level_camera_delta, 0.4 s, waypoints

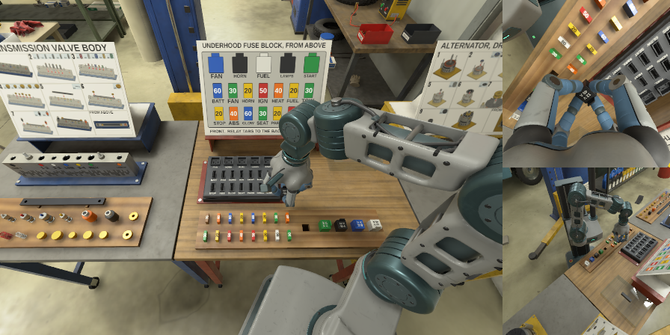R 99 546 305, 0 100 0, -1 0 100, 22, tips 0 -21 156, 20 0 157, 0 20 157, -21 0 157. Base. Head 29 54. Camera 678, 0 81 58, 100 0 0

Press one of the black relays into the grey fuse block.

R390500601501500500485t500512494i478500488m500478488r522500488 B500500500
